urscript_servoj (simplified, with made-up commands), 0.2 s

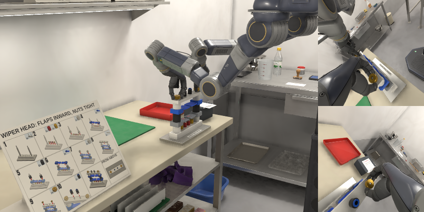R joints 18 65 -83 81 33 -115 122, 520 -143 1087, 0 0 -100, 37 -93 0, 24, tips 15 26 124, 24 65 126, 7 65 125, -10 41 65, -21 39 58. L joints -15 48 14 61 29 -112 -90, 520 34 1088, 0 0 -100, 28 96 0, 25, tips 14 -23 124, 24 -64 125, 6 -63 126, -10 -40 66, -21 -39 59. Torso joints 783. Base. Camera -317 1422 1509, 54 -80 -28, -83 -56 0
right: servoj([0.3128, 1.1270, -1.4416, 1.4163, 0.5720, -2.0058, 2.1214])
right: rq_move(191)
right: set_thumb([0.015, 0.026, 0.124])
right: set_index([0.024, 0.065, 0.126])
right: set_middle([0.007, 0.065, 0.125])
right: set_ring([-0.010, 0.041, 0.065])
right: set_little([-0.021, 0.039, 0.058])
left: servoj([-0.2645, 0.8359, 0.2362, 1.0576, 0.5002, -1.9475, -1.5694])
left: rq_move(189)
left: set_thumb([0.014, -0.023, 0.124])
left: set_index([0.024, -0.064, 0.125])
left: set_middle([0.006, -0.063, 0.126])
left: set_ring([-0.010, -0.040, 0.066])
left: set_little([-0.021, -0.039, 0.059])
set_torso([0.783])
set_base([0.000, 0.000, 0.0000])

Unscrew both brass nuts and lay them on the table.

right: servoj([0.3758, 1.1390, -1.4966, 1.5040, 0.5589, -1.9320, 2.0137])
right: rq_move(234)
right: set_thumb([0.016, 0.040, 0.120])
right: set_index([0.023, 0.059, 0.124])
right: set_middle([0.006, 0.059, 0.123])
right: set_ring([-0.010, 0.041, 0.062])
right: set_little([-0.021, 0.040, 0.056])
left: servoj([-0.2881, 0.7833, 0.2728, 1.1570, 0.4826, -1.8993, -1.4375])
left: rq_move(234)
left: set_thumb([0.016, -0.039, 0.121])
left: set_index([0.023, -0.061, 0.124])
left: set_middle([0.006, -0.059, 0.123])
left: set_ring([-0.010, -0.040, 0.063])
left: set_little([-0.021, -0.039, 0.057])
set_base([0.000, 0.000, -0.0003])
